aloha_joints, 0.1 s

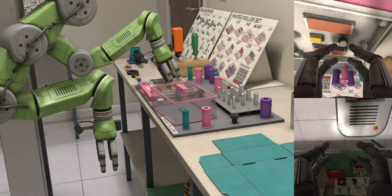R joints -22 -60 13 141 38 -115 -30, 139 -174 686, 0 0 -100, 0 100 0, 59, tips 18 -38 147, 18 37 147, -18 38 147, -18 -37 147. L joints 1 -40 77 85 133 127 50, 464 217 832, 34 5 -94, -14 99 0, 23, tips 18 20 147, 18 -20 147, -18 -19 146, -18 19 147. Torso joints 594. Base. Camera 51 -1343 1245, 18 94 -29, 98 -21 -6
[0.026, -0.707, 1.351, 1.477, 2.313, 2.220, 0.879, 0.19, 0.018, 0.020, 0.147, 0.018, -0.020, 0.147, -0.018, -0.019, 0.146, -0.018, 0.019, 0.147, -0.387, -1.045, 0.226, 2.452, 0.661, -2.001, -0.522, 0.47, 0.018, -0.038, 0.147, 0.018, 0.037, 0.147, -0.018, 0.038, 0.147, -0.018, -0.037, 0.147, 0.594, 0.000, 0.000, 0.000]

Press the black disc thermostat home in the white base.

[0.025, -0.707, 1.356, 1.475, 2.308, 2.227, 0.876, 0.19, 0.018, 0.020, 0.147, 0.018, -0.020, 0.147, -0.018, -0.019, 0.146, -0.018, 0.019, 0.147, -0.387, -1.045, 0.226, 2.452, 0.661, -2.001, -0.522, 0.48, 0.018, -0.038, 0.147, 0.018, 0.038, 0.147, -0.018, 0.038, 0.147, -0.018, -0.038, 0.147, 0.594, 0.000, 0.000, 0.000]
